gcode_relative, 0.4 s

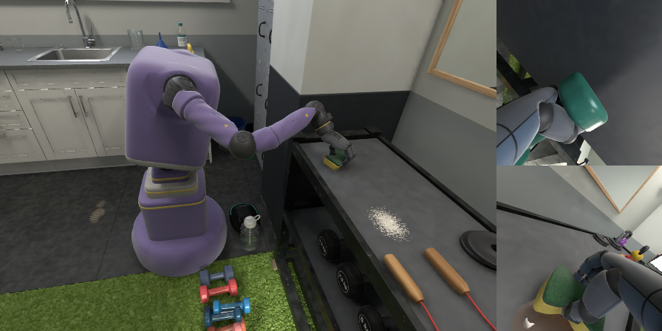R 667 -479 864, 18 -6 -98, 51 -85 15, 35, tips 17 10 106, 26 60 107, 7 60 107. L 476 23 702, 54 -30 78, -69 38 62, 0, tips 17 -40 103, 26 -43 105, 7 -43 105. Camera 178 -1210 1380, 16 81 -56, 98 -18 2

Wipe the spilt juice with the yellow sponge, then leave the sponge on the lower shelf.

T1 G91 G1 X4.0 Y37.1 Z-0.5 A0.0 B0.0 C0.0 S4.7
T1 M100 (thumb) 0.8 10.9 -3.3
T1 M100 (index) 0.0 -6.6 -1.9
T1 M100 (middle) 0.0 -3.6 -0.9
T2 G91 G1 X0.6 Y-1.0 Z-1.0
